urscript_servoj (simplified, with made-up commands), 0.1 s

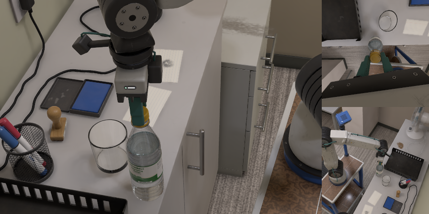R joints -37 -8 120 0 67 -161, 552 207 230, 0 0 -100, 31 -95 0, 32. Camera 242 795 890, 29 -65 -70, -93 -36 -6
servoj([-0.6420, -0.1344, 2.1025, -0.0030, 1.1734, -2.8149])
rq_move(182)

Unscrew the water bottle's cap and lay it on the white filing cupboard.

servoj([-0.6414, -0.1412, 2.0784, -0.0019, 1.2073, -2.8160])
rq_move(209)
